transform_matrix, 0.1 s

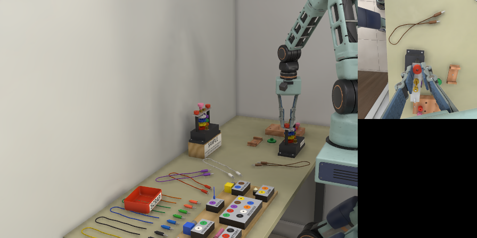R 314 -285 804, 0 0 -100, 95 32 0, 21. Base. Camera -141 1310 1358, 49 -82 -31, -86 -50 -5
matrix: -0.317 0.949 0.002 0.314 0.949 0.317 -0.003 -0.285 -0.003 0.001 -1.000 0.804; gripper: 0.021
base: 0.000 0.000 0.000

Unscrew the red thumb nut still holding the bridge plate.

matrix: -0.625 0.781 0.003 0.314 0.781 0.625 -0.002 -0.286 -0.003 0.001 -1.000 0.804; gripper: 0.013
